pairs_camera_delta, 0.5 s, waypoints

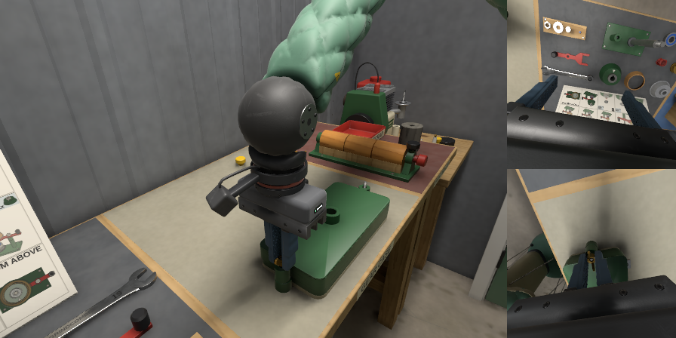R 41 127 418, 7 89 44, -75 -25 62, 14. L -263 34 176, 7 89 45, -71 36 -61, 110. Camera 366, -7 -89 -45

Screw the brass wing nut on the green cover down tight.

R: position x=-1 y=+0 z=+1 rotation rx=+0.1 ry=-0.2 rz=+0.4 grip=+29 | L: position x=+0 y=+0 z=+0
